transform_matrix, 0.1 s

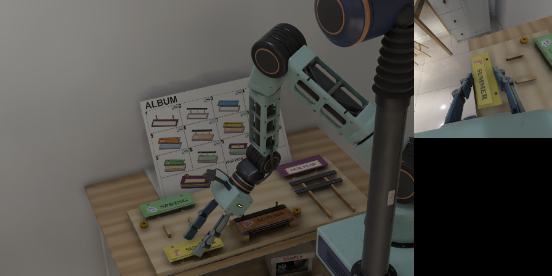R 376 355 53, -1 69 -73, 100 1 0, 57. Base. Camera -927 765 1214, 80 -28 -53, -36 -93 -5
matrix: -0.006 1.000 -0.008 0.376 0.727 0.010 0.686 0.355 0.686 -0.002 -0.727 0.053; gripper: 0.057
base: 0.000 0.000 0.000

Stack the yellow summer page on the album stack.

matrix: -0.007 1.000 -0.008 0.376 0.728 0.011 0.686 0.355 0.686 -0.001 -0.728 0.058; gripper: 0.047
